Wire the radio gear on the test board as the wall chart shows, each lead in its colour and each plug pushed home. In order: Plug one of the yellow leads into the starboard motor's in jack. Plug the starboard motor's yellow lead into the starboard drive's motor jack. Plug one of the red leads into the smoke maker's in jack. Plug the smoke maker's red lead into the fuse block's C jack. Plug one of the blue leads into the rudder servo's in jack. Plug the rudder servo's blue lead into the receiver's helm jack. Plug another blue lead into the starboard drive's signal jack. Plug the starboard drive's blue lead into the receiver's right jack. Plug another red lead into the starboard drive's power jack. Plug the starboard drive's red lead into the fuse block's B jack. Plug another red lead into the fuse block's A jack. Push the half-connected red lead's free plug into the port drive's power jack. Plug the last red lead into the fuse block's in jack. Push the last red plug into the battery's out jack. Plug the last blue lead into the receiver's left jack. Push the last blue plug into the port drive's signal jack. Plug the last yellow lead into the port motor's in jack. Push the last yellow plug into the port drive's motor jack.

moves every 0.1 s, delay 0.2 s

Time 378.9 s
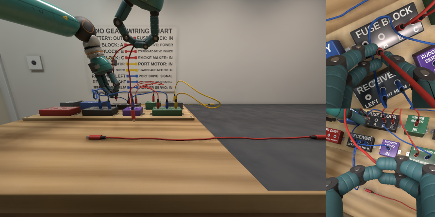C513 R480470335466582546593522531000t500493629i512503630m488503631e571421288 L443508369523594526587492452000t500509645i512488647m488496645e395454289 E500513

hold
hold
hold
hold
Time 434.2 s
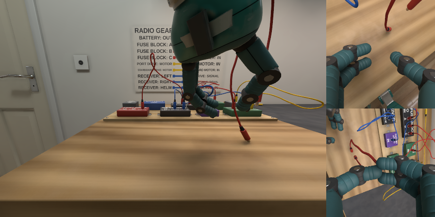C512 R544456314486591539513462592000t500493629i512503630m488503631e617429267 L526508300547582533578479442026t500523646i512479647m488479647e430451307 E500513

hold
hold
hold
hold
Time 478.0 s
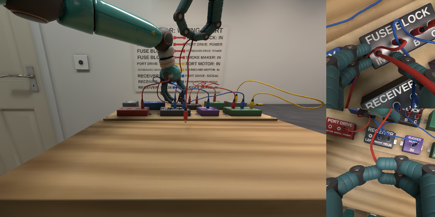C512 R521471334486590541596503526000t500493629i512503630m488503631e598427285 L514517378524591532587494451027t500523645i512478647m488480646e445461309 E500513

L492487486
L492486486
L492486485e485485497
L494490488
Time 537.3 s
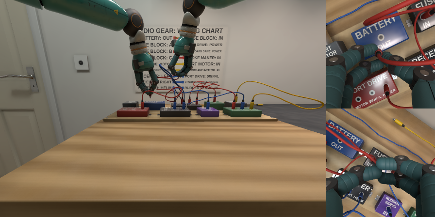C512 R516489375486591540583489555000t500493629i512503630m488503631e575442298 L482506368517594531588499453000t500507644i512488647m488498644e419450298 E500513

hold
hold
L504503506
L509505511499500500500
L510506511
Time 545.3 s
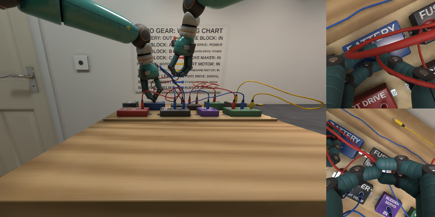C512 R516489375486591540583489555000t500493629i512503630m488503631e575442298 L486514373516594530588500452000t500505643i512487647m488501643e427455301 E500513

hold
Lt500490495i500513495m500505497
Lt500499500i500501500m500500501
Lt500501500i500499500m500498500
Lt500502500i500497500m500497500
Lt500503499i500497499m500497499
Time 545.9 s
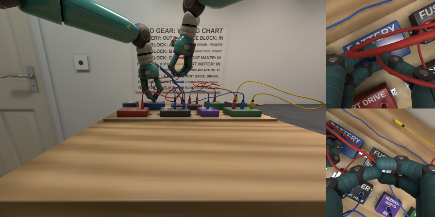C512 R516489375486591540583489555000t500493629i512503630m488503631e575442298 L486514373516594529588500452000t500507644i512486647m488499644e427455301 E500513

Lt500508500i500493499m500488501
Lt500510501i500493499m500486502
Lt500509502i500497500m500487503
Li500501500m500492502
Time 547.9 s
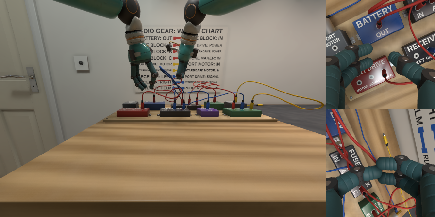C512 R518490383488583555527450582000t500493629i512503630m488503631e576443297 L480499362516594530588500452022t500520646i512481647m488482647e415445296 E500513

R500502506506486491500
R500502506506485491500
R500502507506485492500
R500502507507485492500
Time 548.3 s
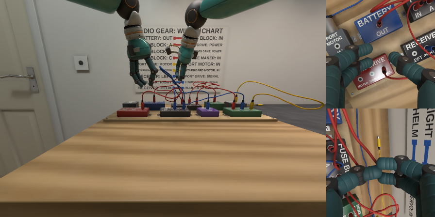C512 R518491386486579559501440580000t500493629i512503630m488503631e577445298 L480497361516594529588500452022t500520646i512481647m488482647e414444295 E500513

R500502507507485491500
R500503506506485491500e502501500
R500503506506485491500e503501499
R501502507506485492500e504502499
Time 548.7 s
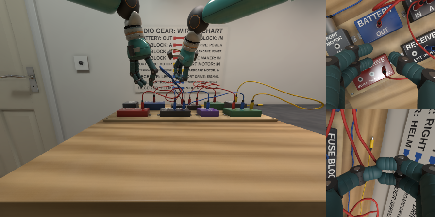C512 R518492389483575563475434571000t500493629i512503630m488503631e579446298 L480497361516594529588500452022t500520646i512481647m488482647e414444295 E500513

R501502507506485492500
R501502506505487493500t500502499i500500499m500499499
R500501504504491495500t500490501i500512502m500512501
R500501503503495497500t500478502i500521502m500520501
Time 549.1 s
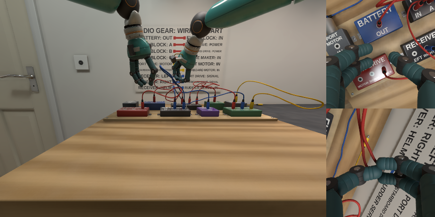C512 R522494398478572566452433557000t500493629i512503630m488503631e583448302 L483498367517594529587500451022t500520646i512481647m488482647e417445302 E500513

Rt500475503i500524502m500525501
R500500500t500481502i500518501
R500500500500500500500i500513500m500514500
R501499498
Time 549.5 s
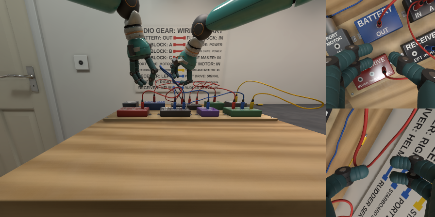C512 R522494399477571567446433551034t500472631i512523632m488523632e583449302 L483498367517594529587500451022t500520646i512481647m488482647e417445302 E500513

R502497495
R504495492t500500499
R505493490
R506491489
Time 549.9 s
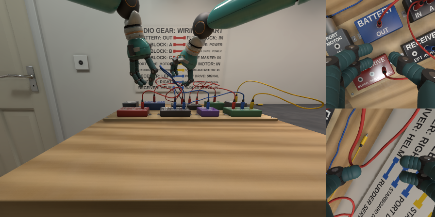C512 R523493397477571567446433551050t500466632i512532632m488533632e584449302 L483498367517594529587500451022t500520646i512481647m488482647e417445302 E500513

R505489490
R504486493
R502482496
R501484498
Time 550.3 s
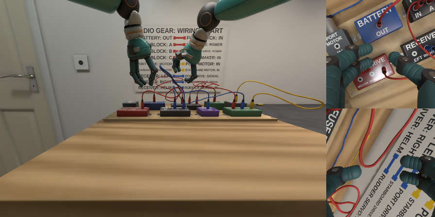C512 R525489393477570567446433551050t500466631i512533632m488533632e589446299 L483498367517594529587500451022t500520646i512481647m488482647e417445302 E500513

R500492499
hold
hold
hold
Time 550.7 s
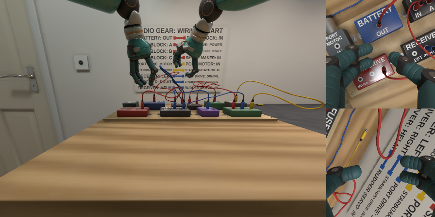C512 R526484392476571567446433551050t500466631i512533632m488533632e590444298 L483498367517594529587500451022t500520646i512481647m488482647e417445302 E500513

hold
hold
R518500488496505501500t500501499i500499499m500498499 L503481491501501498500t500501500i500499500m500498500
R536500475493511502500t500510499i500490499m500490499e528489482 L507464481501502495500t500502500i500498500
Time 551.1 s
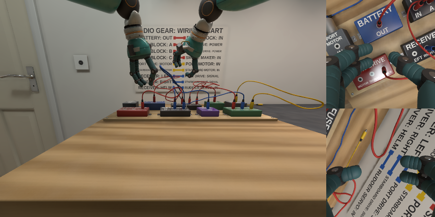C512 R526484392476571567446433551050t500466631i512533632m488533632e590444298 L483498367517594529587500451022t500520646i512481647m488482647e417445302 E500513

R543497470493514503500t500512499i500489499m500488499 L512464472501502494500m500498500
R542499470492513503500i500490499m500488499 L514476466501502495500
R542501471491513502500t500511499i500488499m500488499 L515488461501502495500
R542500471491513503500t500500499i500499499m500500499 L518496456501502494500
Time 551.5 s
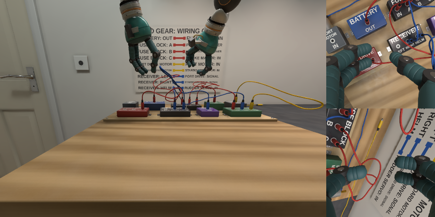C512 R537482376483576563457437564032t500475630i512524631m488524631e597439288 L484485352523592531587495450025t500522646i512479647m488480647e411439292 E500513

R542499471491513503500t500498500i500497500m500498500e525494476 L520499453501502494500e488493490
R542499471491514503500t500499500i500496500m500497500 L520500452501502494500
R542499470492514502500t500503500i500495500 L519501452501502494500
R541499471492513502500t500505500 L519501453501503494500
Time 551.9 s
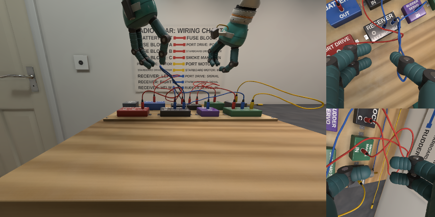C512 R555482363491583555474444579024t500478630i512519631m488519630e609437277 L493482333532589532584489448026t500522646i512479647m488479647e405436288 E500513

R542499472491513503500t500503500i500499500m500500501 L520501452501503494500
R542500471491513503500t500502499i500499499m500499499 L519501453501502495500e504491498
R542500471492513502500t500502500i500499500m500499500 L518501456501502495500e508490499
R542500471492514502500t500501500 L517501461501502495500e509491500
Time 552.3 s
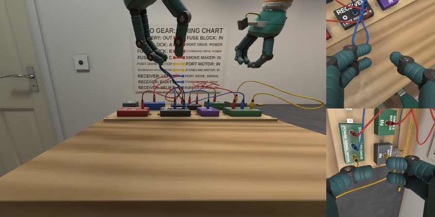C512 R577483354498589546494454589016t500482630i512515630m488515631e621439270 L505484317541585533581483443026t500522646i512479647m488479647e406435293 E500513

R542500471491514503500t500502498i500497499m500497499 L510500476
R542500471491513503500t500501500i500500501m500500501 L503500492499501499500
R542499472492513502500
R542500472492513502500i500502501m500501501
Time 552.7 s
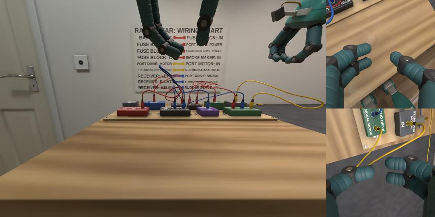C512 R596483341502594534515466593012t500484628i512513630m488513630e628440258 L510483304546582533579479442026t500522646i512479647m488479647e409431293 E500513

R542500471491513503500i500501500
R542500471491513503500
R542499472492513502500
R543499472492514502500
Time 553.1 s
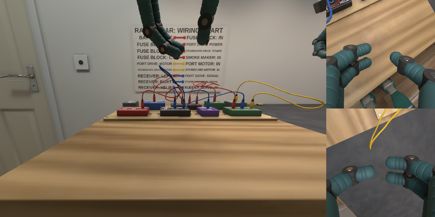C512 R614483327503598522534478591013t500484629i512514631m488514631e633443247 L510483304547582532578478441026t500522646i512479647m488479647e409431293 E500513

R542500471491514502500
R543500471491513503500
R542500472492513503500
R539500473493512502500
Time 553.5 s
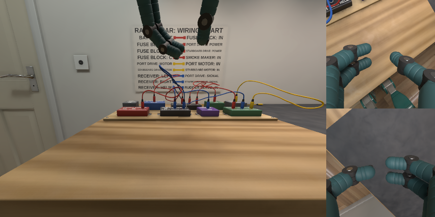C512 R633483314502600509553491584013t500484629i512514631m488514631e636445238 L510483304547582532578478441026t500522646i512479647m488479647e409431293 E500513

R524500483495507501500
R508500495498503500500
hold
hold
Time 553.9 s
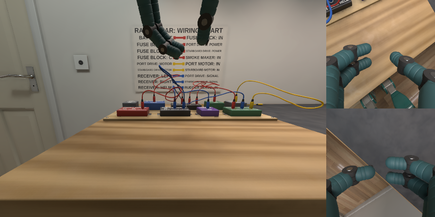C513 R642486300499600501564500577013t500484629i512514631m488514631e633449229 L507486299547582532578478441026t500522646i512479647m488479647e405434288 E500513

L500500500
hold
B500500503
B500500511
B500500522
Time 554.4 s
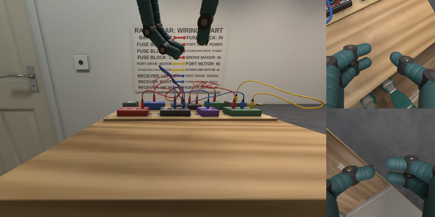C512 R646483304500600500565500576013t500484629i512514631m488514631e636446234 L510483304547582532578479441026t500522646i512479647m488479647e409431293 E500513

B500501533
B501502544
B501502553
B501502561
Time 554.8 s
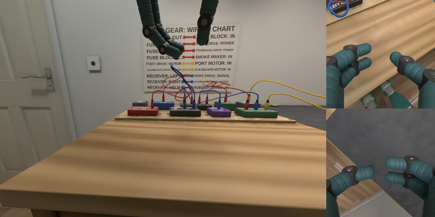C512 R644485302500600500562500578013t500484629i512514631m488514631e637448230 L508485297546582534580479444026t500522646i512479647m488479647e409433285 E500513

B501502568
B501503573
B500503576
B500503577
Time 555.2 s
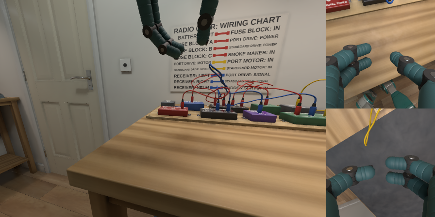C512 R642483305500600500562500579013t500484629i512514631m488514631e637445230 L507482299546582534580478444026t500522646i512479647m488479647e409430287 E500513

B501503577
B501502574
B501502569
B501502564
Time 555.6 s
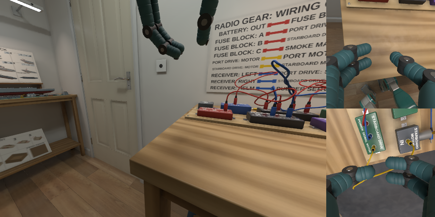C513 R644483306500600500562500578013t500484629i512514631m488514631e638446232 L509483301546582534580478444026t500522646i512479647m488479647e410431290 E500513

B500502557
B500502548
B500502539
B501501528
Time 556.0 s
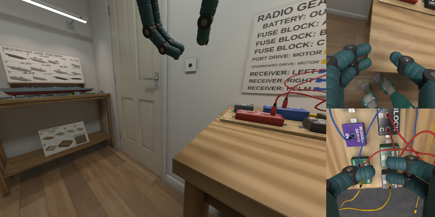C513 R645483302500600500564500577013t500484629i512514631m488514631e637446232 L510483300547582533579478442026t500522646i512479647m488479647e409431288 E500513

B501500516
hold
hold
hold
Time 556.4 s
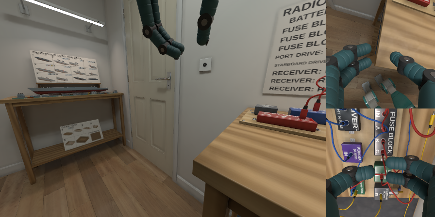C513 R643482300500600500564500577013t500484629i512514631m488514631e634445230 L507482298547582533579478442026t500522646i512479647m488479647e406430286 E500513

hold
hold
hold
hold
R511501512t500495500i500506500m500506500
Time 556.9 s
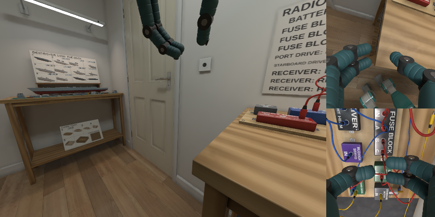C513 R643482300500600500564500577013t500484629i512514631m488514631e634445230 L507482298547582533579478442026t500522646i512479647m488479647e406430286 E500513

R523502525500501500500t500493500i500508500m500508500
R527502530
R526502529500501500500
R524504527500501499500
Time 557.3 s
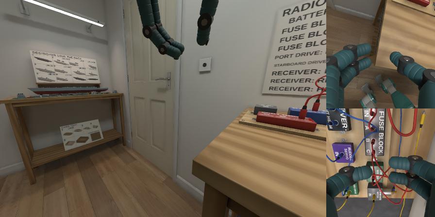C513 R649483307499600500565501576023t500479629i512520631m488519631e633445236 L507482298546582533579479442026t500522646i512479647m488479647e406430286 E500513

R522508524500501499500
R517516519
R511524513501501499500
R506531506501501499500
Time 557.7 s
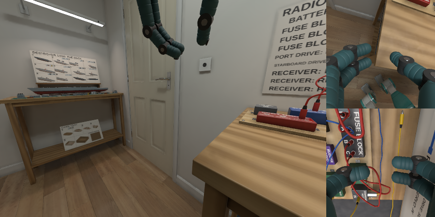C513 R658485317499600500566501575028t500477629i512522631m488522631e629444252 L507482298546582533579479442026t500522646i512479647m488479647e406430286 E500513

R502536501500501499500
R499539499500501500500
R499540499
R500540499501501500500
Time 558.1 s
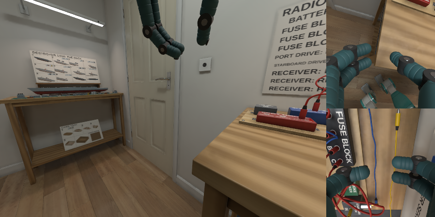C513 R661500320500600499567500574028t500477629i512522631m488522631e628448255 L507482298547582533579479442026t500522646i512479647m488479647e406430286 E500513

R499536499e503505499
R499522499500501500500
hold
hold
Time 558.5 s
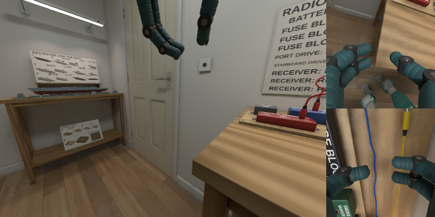C513 R661516320500600500568500573028t500477629i512522631m488522631e630452253 L507482298547582533579479442026t500522646i512479647m488479647e406430286 E500513

hold
hold
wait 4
R500511501500499500500
R500522501
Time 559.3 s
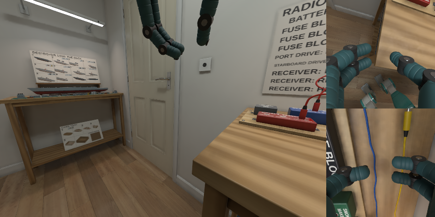C513 R661517320500600500568500573028t500477629i512522631m488522631e630452253 L507483298547582533579478442026t500522646i512479647m488479647e406430286 E500513

R501524500500499501500
R501521500
R500516500
R500512500
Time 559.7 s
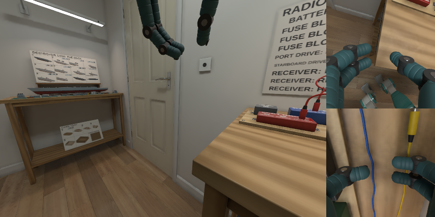C513 R661525320499600500567500574028t500477629i512522631m488522631e630454254 L507483298546582533579478442026t500522646i512479647m488479647e406430286 E500513

R500509500
R500506500
R500505500
Rt500498501
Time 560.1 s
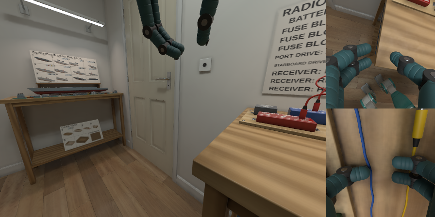C513 R662529321499600500567500574027t500478629i512522631m488522631e630456255 L507482298547582533579478442026t500522646i512479647m488479647e406430286 E500513

hold
hold
R499504499
Rt500497502
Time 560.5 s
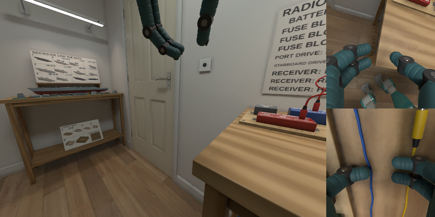C513 R662529321499600500567501574026t500478628i512522630m488522631e630457256 L507483298547582533579478442026t500522646i512479647m488479647e406430286 E500513

R499502499
Rt500503502i500496500m500496500
R499501499t500504501i500495500m500495500
Rt500504501i500495500m500495500
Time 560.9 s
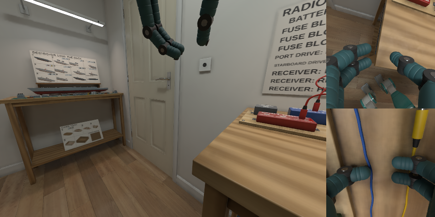C513 R662529321499600500567501574026t500478629i512522631m488522631e630457255 L507483298547582533579478442026t500522646i512479647m488479647e406430286 E500513

Rt500503500i500495500m500495500
Ri500495500m500495500
Rt500498500i500495500m500495500
Ri500495500m500495500
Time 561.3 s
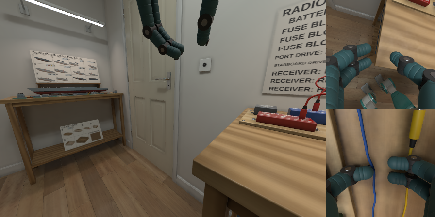C513 R661529320499600500567501574017t500482629i512516631m488516631e630456255 L507483298547582533579478442026t500522646i512479647m488479647e406430286 E500513

Ri500495500m500495500
Ri500495500m500495500
R500501500t500499500i500495500m500495500
Ri500495500m500495500
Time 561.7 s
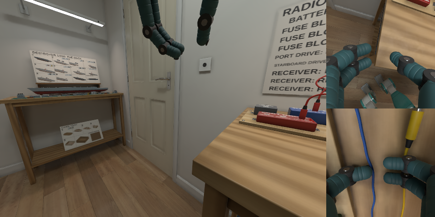C513 R661529320499600500567500574013t500480629i512511630m488510631e630456255 L507483298547582533579478442026t500522646i512479647m488479647e406430286 E500513

Ri500495500m500495500
Ri500495500m500495500
Ri500495500m500495500
Rt500503500i500498500m500498500
